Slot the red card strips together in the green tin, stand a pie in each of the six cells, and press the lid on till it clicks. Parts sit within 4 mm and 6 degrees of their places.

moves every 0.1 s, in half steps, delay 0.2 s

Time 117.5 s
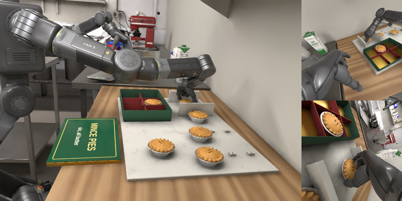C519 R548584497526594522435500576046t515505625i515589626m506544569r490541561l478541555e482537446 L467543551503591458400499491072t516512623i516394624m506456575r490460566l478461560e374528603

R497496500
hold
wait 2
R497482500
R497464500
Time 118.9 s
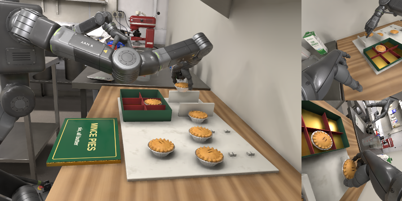C519 R541565499525594523432500573045t515506625i515588626m506544569r490541561l478541555e483535438 L466543551503591458400499491072t516512623i516394624m506456575r490460566l478461560e374528603

R402500527501480501500
R408500527501482501500
R423506522501486501500
R439512517500490503500
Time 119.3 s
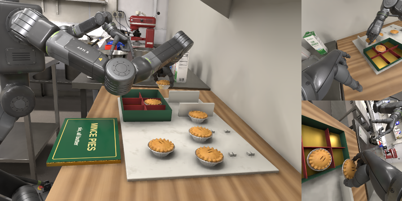C519 R518565506522594527421500562045t515506625i515588626m506544569r490541561l478541555e479543431 L466543551503591458400499491072t516512623i516394624m506456575r490460566l478461560e374528603

R454518512
R465520509
R480514504
hold
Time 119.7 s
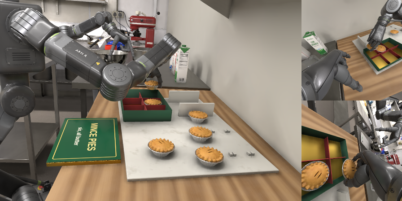C519 R506568509519594528418500557045t515506625i515588626m506544569r490541561l478541555e476547429 L467543551503591458400499491072t516512623i516394624m506456575r490460566l478461560e374528603

hold
hold
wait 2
R499498501
hold
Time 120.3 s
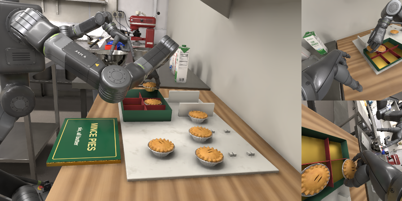C519 R505570509519594528418499557044t515506625i515588626m506544569r490541561l478541555e475549428 L467543551503591458400499491072t516512623i516394624m506456575r490460566l478461560e374528603

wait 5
Rt499503500i501497500
hold
hold
hold
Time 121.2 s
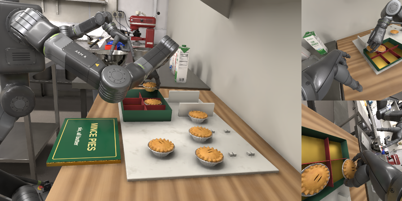C519 R505570509519594528418499557044t515506625i515587626m506544569r490541561l478541555e475549428 L467543551503591458400499491072t516512623i516394624m506456575r490460566l478461560e374528603

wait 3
R497508500
R497520500
R497532500
R496538499t501503500i499497500
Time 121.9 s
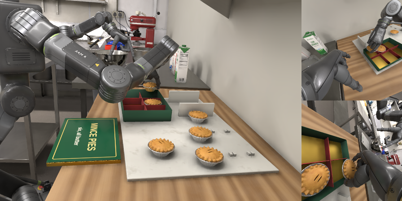C519 R505571509519594528418499557044t514507625i516587626m506544569r490541561l478541555e475549428 L466543551503591458400499491072t516512623i516394624m506456575r490460566l478461560e374528603

R497538500
R497534500
R496526502
R496520502i500498500e497502494
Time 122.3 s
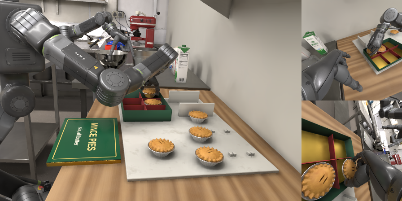C519 R505577509519594528418499557044t514507625i515587626m506544569r490541561l478541555e473552427 L467543551503591458400499491072t516512623i516394624m506456575r490460566l478461560e374528603

R497510500t500501500i500499500
Rt500499500i500501500
Rt500498500i500501500
Rt500498500i500502500
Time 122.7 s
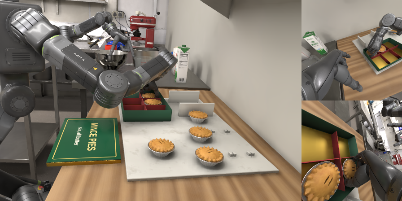C519 R505583509519594528418499557044t515507625i515587626m506544569r490541561l478541555e472553426 L467543551503591458400499491072t516512623i516394624m506456575r490460566l478461560e374528603

Rt500497500i500503500
Rt500496500i500504500
Rm500500501r500500501l500500501
Rt500497500m500500503r500500502l500500502
Ri500501500m500500504r500499503
Rm500500504r500500502
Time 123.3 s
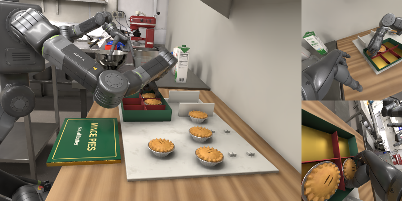C519 R505583509519594528418499557051t515502625i515592626m506544569r490541561l478541556e472553426 L467543551503591458400499491072t516512623i516394624m506456575r490460566l478461560e374528603

Rr500500502l500500501
Ri500501500r500500502
hold
hold
Rl501499501
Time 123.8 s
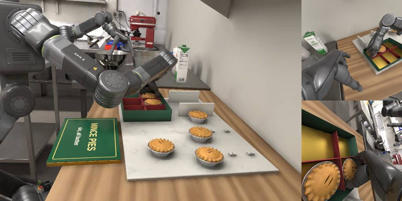C519 R505583509519594528418499557053t515500625i515593626m506544574r490540565l478540558e472553426 L467543551503591458400499491072t516512623i516394624m506456575r490460566l478461560e374528603

hold
hold
Rl500499501
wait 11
R496480499
R494458495t500496500i500504500
